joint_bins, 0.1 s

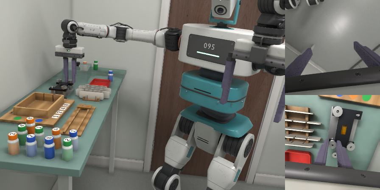R joints 73 80 -66 78 -94 97 -42, 418 -575 65, 0 0 -100, 63 -77 0, 23. L joints -36 134 48 96 124 -90 36, 445 294 229, 0 0 -100, 0 100 0, 128. Torso joints 328. Base. Camera 1091 481 457, -71 -61 -34, -67 74 9

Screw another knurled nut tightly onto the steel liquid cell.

128 129 129 129 128 128 173 0 128 128 128 128 128 128 128 255 128 128 128 128
